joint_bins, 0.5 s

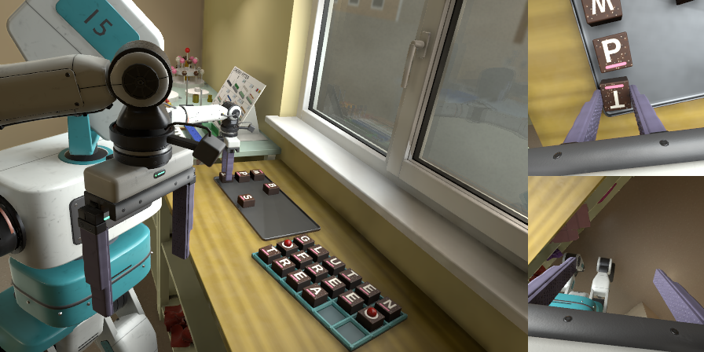R joints 155 28 -125 83 -37 102 -137, 401 -183 369, 0 0 -100, 0 -100 0, 128. L joints 91 138 -92 70 -90 88 -18, -78 750 32, 0 1 -100, 78 -63 0, 44. Torso joints 276. Base. Camera 717 -503 726, -41 81 -42, 87 49 10

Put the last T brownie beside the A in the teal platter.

128 128 128 128 128 128 128 255 112 128 148 127 137 142 124 88 128 128 128 128
